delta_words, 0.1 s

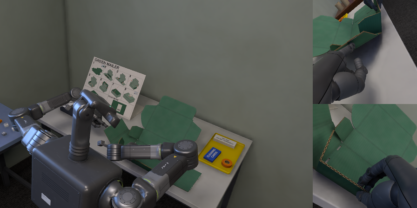R -23 960 1046, 15 96 25, 50 -30 81, 0, tips 16 40 124, 25 53 125, 7 52 124, -10 43 56, -22 42 51. L -242 966 1272, 16 99 -6, -92 17 35, 0, tips 31 -83 87, 27 -145 95, 6 -40 64, -10 -38 59, -21 -38 55. Base. Camera 1016, 5 52 85, 99 -10 0

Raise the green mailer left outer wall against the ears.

R right 3 down 3 away 5 tipnear 4 tipleft 2t503528487i496486493m498489493r500500500l500500500 L right 28 up 29 away 2 cw 3 tipleft 1t500500499i500497495m500501501r500501501l501500500 B500500500
